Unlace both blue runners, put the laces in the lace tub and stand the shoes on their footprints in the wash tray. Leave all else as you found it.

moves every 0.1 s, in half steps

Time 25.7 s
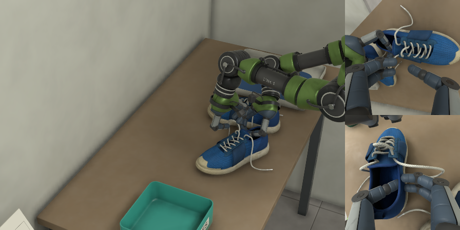C537 R557794614442574468452500588001t500490628i512506629m488509630e652708627 L546777605525594525421534450021t500519630i512482631m488480631e607708540

L522530499505486522500t500499500i500501500m500501500
L513536505503492512500t500495498i500504499m500503499
L509538509501496506500t500499500i500501500m500502500
L507530506t500497498i500503499m500503499
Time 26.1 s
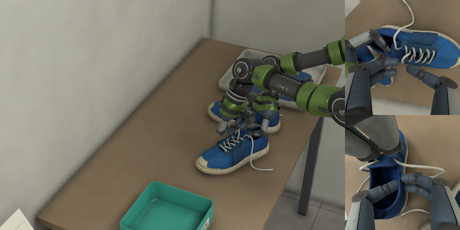C537 R557794614442574468452500588001t500490628i512506629m488509630e652708628 L548782605514595528421528446013t500515629i512485630m488484630e611709537

Lt500501501i500500501m500501501
L503506501
hold
hold
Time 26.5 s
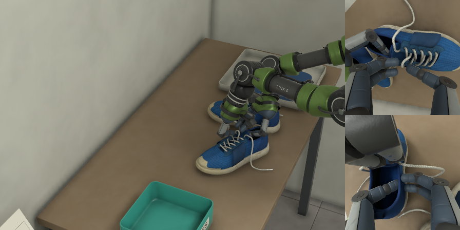C537 R557794614442574468452500588001t500490628i512506629m488509630e652708627 L548784606514595528421527445014t500516629i512485631m488485631e611709537

L500500500
Lt500495500i500506500m500506500
hold
Lt500495500
Lt500495500i500506499m500506499
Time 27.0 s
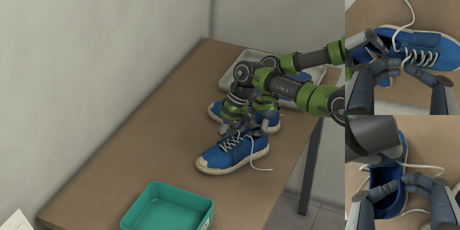C537 R557794614442574468452500588001t500490628i512506629m488509630e652708627 L548784606514595528421527445004t500511629i512490631m488490631e611709537

Lt500495500i500506499m500506499
Lt500495500
Lt500495500i500505500m500505500
Lt500495500i500505500m500505501
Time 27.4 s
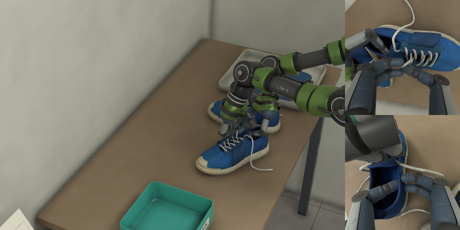C537 R557794614442574468452500588001t500490628i512506629m488509630e652708627 L548784606514595528421527445000t500506630i512494632m488496631e611709537

Lt500494499i500506499m500505500
Lt500492495i500507496m500505497
Lt500486489i500512492m500510493
Lt500482484i500516489m500514490
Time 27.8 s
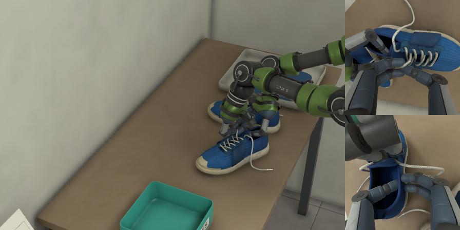C537 R557794614442574468452500588001t500490628i512506629m488509630e652708627 L548784606514595528421527445000t500503629i512497631m488498630e611709537

Lt500483486m500513491
Lt500485488
hold
Lm500511493
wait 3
L499494498
L498490495
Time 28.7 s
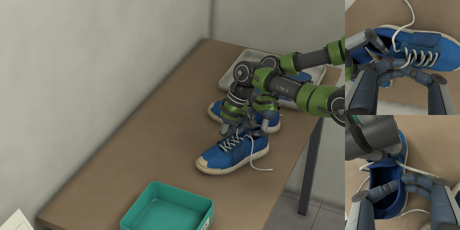C537 R557794614442574468452500588001t500490628i512506629m488509630e652708627 L548784606514595528421527445000t500501628i512498630m488500629e611709537

L496484491
L494480483
L493478475
L493478464
